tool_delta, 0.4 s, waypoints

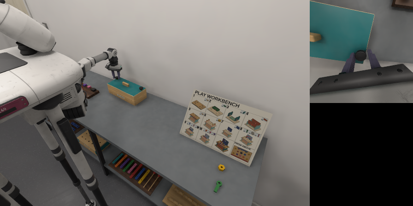R -355 717 1325, 0 100 0, -96 0 28, 37. Base. Camera 1651, -2 61 80, 100 3 0

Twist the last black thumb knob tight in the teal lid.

R500499438500500500500 B500500500
